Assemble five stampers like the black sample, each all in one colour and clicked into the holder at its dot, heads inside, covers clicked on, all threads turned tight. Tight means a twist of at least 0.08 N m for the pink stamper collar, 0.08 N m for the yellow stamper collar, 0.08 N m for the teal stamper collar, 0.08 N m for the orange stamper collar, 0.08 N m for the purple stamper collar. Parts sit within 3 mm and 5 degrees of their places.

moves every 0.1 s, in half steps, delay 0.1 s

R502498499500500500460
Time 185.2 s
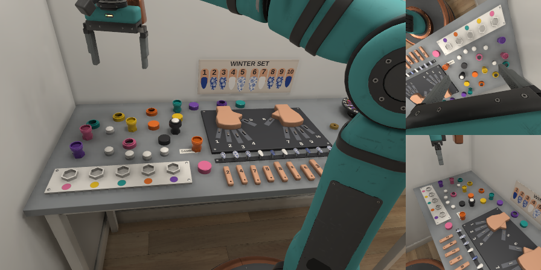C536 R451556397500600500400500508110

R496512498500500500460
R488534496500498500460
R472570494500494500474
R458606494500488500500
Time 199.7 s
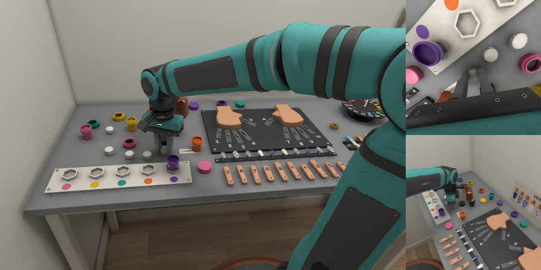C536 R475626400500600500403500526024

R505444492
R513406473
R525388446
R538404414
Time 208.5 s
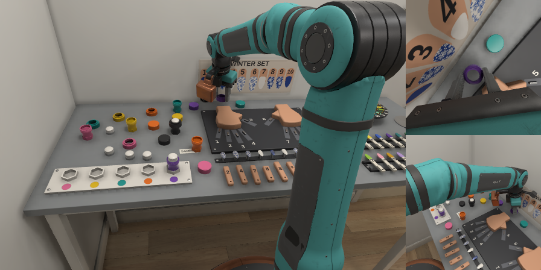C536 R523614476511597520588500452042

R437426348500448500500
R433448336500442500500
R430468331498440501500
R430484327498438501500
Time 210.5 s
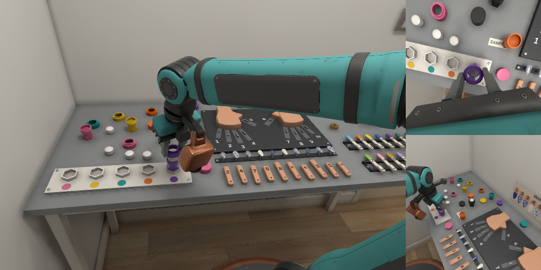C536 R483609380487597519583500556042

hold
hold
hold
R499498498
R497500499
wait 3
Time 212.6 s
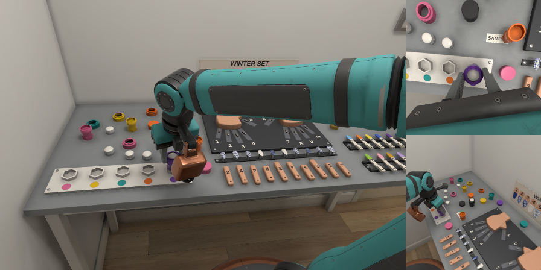C536 R483616381493597521595500531042

R502502499500628500500
R501500497500636500500
R501500497501642502500
R501500497501650502500
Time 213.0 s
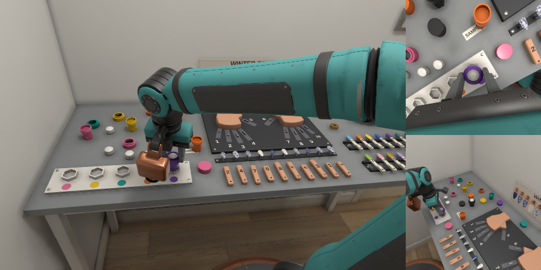C536 R484616381509597521593500462042

R501500497501656502500
R501500497501662502500
R501500497501666502500
R501500497501666502500
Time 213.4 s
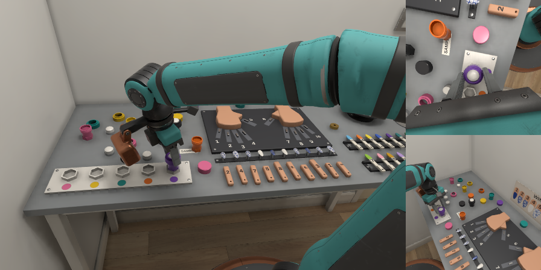C536 R484616380521598507533500406042

R501500497500666500500
R501500497500666500500
R498500497502666499500
R498500497502668499500
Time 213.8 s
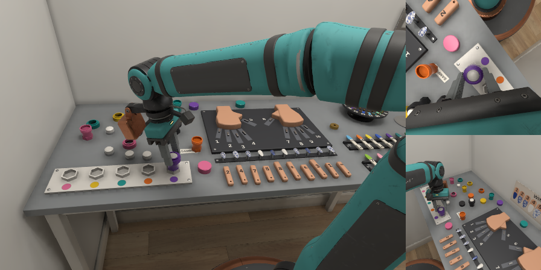C536 R484616380519598488448500414042

R498500497502668499500
R499500498500668500500
R499500498500666500500
R499500498500666500500
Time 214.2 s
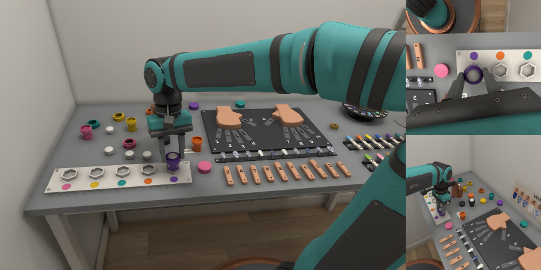C536 R483616380503598478401500486042

R499500498500666500500
R499498498500664500500
R499498498500660500500
R499498498500652500500
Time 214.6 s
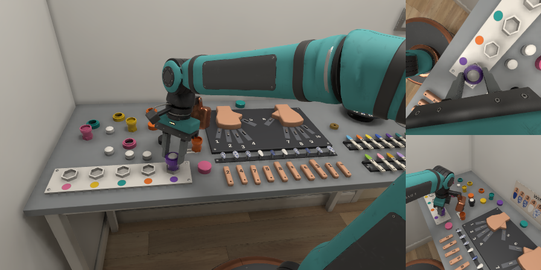C536 R483616380485598484426500567042

R499498498500644500500
R500498500500638500500
R500498500498632501500
R500498500498628501500
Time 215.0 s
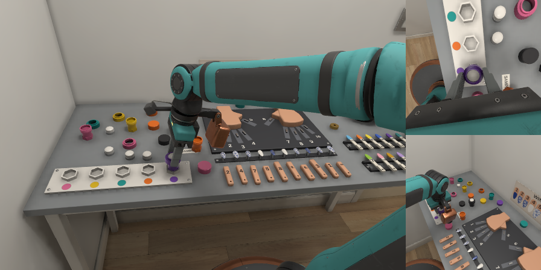C536 R483616380478598499493500600042

R500498500501614502500
R499498498501580502500
hold
hold
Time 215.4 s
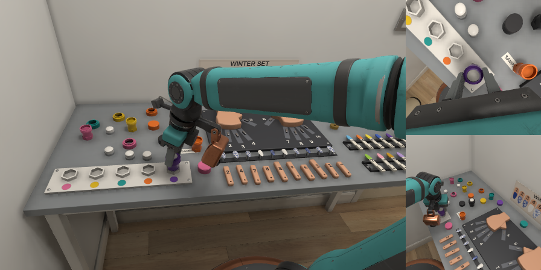C536 R483616380480598510541499591042

hold
hold
hold
R499498498500500500510
R499498498500500500508
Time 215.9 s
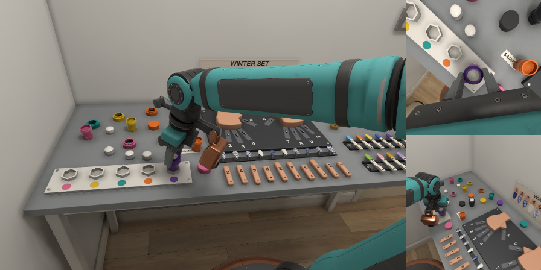C536 R483616380480598510543499590042

hold
hold
R502498499500490500500
R501498497498456494500
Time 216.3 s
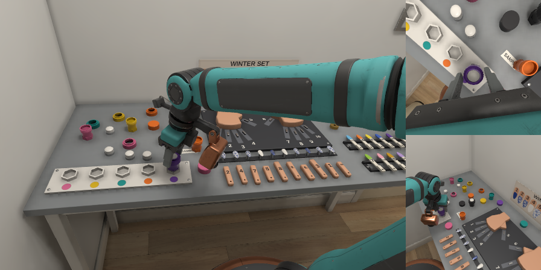C536 R483616381480598510543500590050

R501498497498418489500
R501498497498384485500
R501498497499364484500
R502500499503352482500
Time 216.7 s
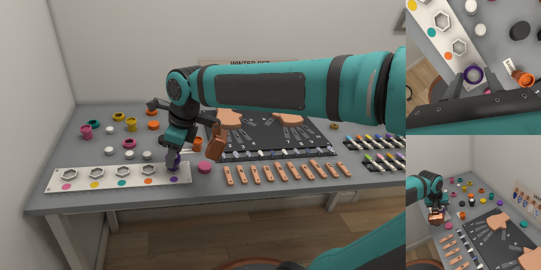C536 R483616380483599501503499600050

R501500497507344481500
R501498497513340483500
R501500497516340485500
R502498499515340490500
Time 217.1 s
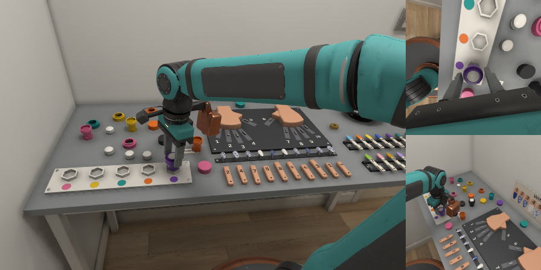C536 R483616380495600496428499570050

R502498499511342495500
R502498499506344498500
R502498499502346499500
R501498497500346500500
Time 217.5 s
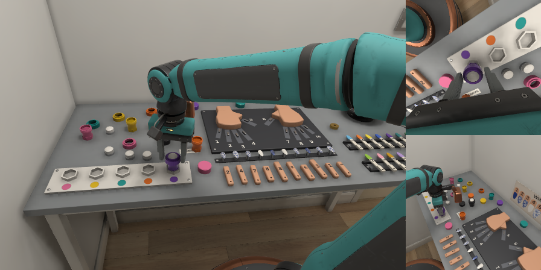C536 R483616380500600500400500493050

R501498497500346500500
R501498497500346500500
R502496499500346500500
R502496499500346500500
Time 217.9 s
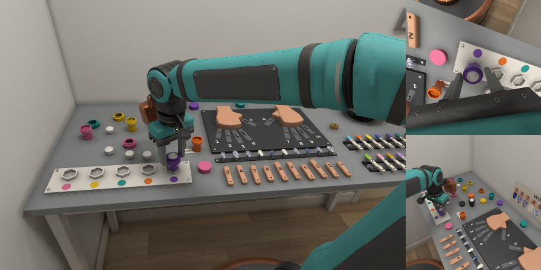C536 R483616380500600500437500422050

R502496499500346500500
R502498499500356500500
R501498497498396501500
R501498497498440501488
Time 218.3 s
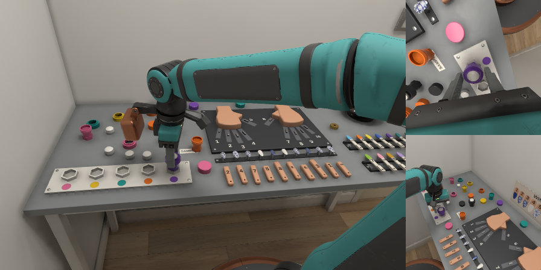C536 R483616380500600501503501400050

hold
R500498500500492500500
hold
R500498500500510500500
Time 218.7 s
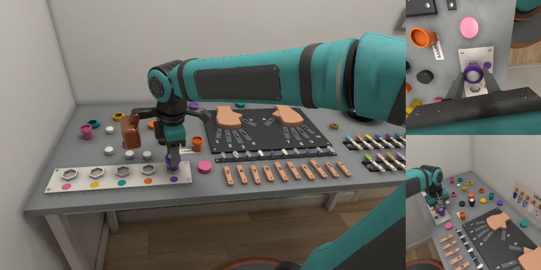C536 R483616380500600500529500404042

R500498500500550500500
R500498500500594500500
R501498497500630500500
R501500497500646500500
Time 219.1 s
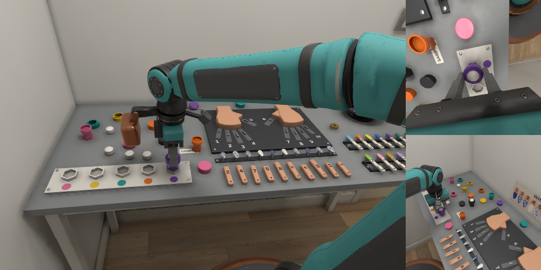C536 R483616380500600500511500401042

R501500497502652499500
R501500497502654499500
R501500497500654500500
R501500497500654500500
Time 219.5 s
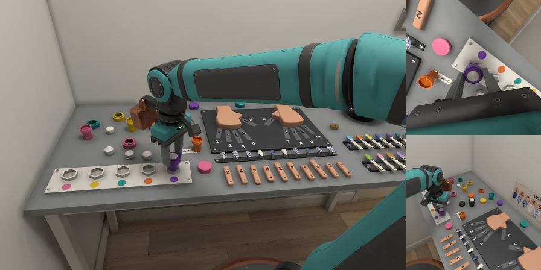C536 R483616380500600500429500429042

R501500497500654500500
R501500497500654500500
R501500497500654500500
R501500497500654500500
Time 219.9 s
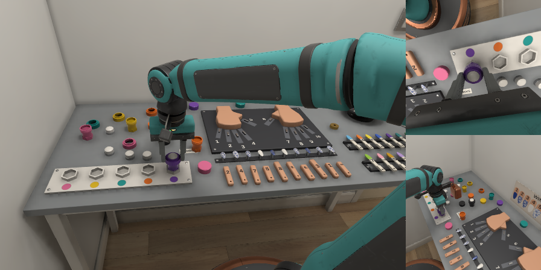C536 R483616381500600500400500493042

R499500498500654500500
R499500498500654500500
R499500498500654500500
R499500498500654500500
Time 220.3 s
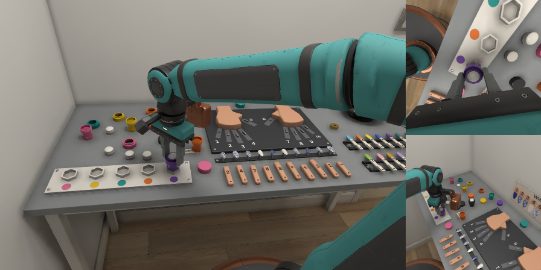C536 R484617380500600500427500568042

R499498498500656500500
R499498498501656502500
R499498498501642502500
R499498498501600502500
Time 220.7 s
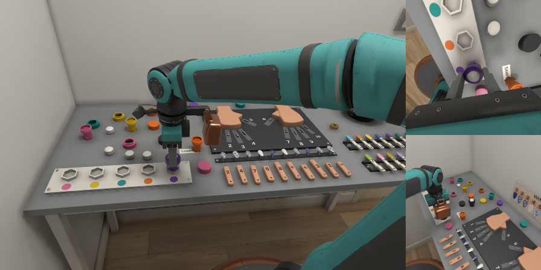C536 R484617380500600500511500599042

hold
hold
R499498498
hold
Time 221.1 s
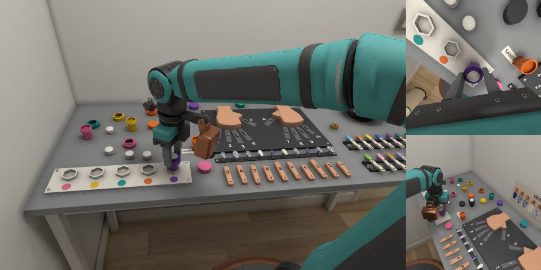C536 R484617380500600500543500590042

hold
R499498498500500500510
R499498498500500500508
hold
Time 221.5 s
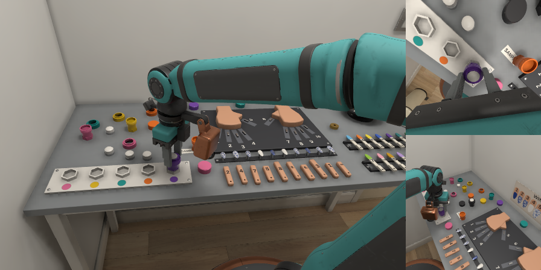C536 R483617380500600500544500590052

hold
R502498499501486502500
R502498499500444500500
R501498497500400500500
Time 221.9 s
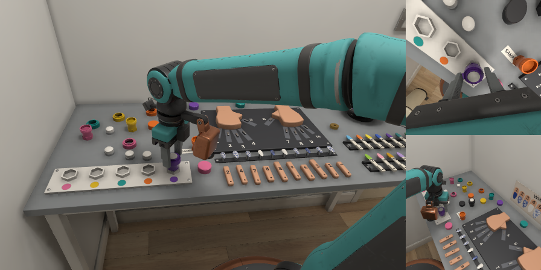C536 R483617380500600500543500590050

R501498497500368500500
R499498498500354500500
R502498499500348500500
R502498499500346500500
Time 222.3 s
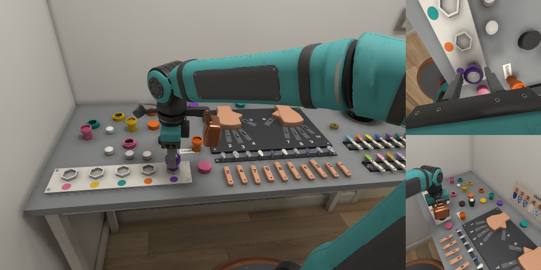C536 R483617380500600500476500597050

R501498497500346500500
R501498497500346500500
R501498497501346502500
R502498499501346502500
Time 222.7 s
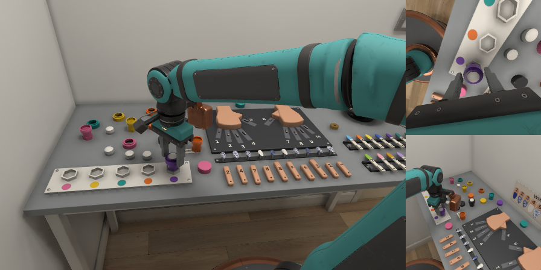C536 R483617380500600500413500548050

R502498499501346502500
R502498499500346500500
R501498497500346500500
R501496497500346500500
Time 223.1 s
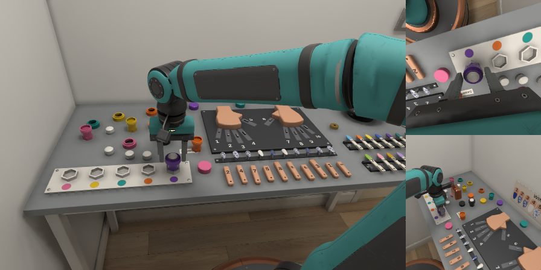C536 R483617380500600500405500469050

R499496498500346500500
R500496500500346500500
R502498499500366500500
R502498499500408500500
